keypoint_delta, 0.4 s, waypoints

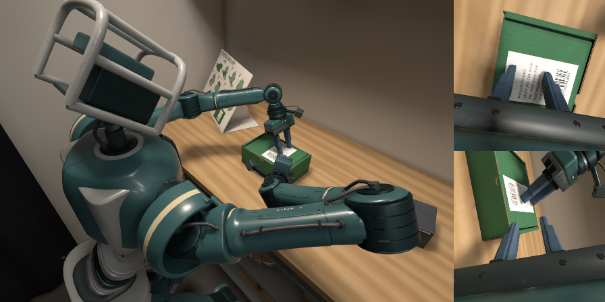R 160 550 655, 27 29 92, 26 -94 22, 33. L 197 587 790, 24 94 -25, -76 2 -65, 42. Base. Camera 687, -2 60 80, 100 3 0

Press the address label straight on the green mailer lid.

R501499501501502499501502499 L499498499499500502492502496 B500500500
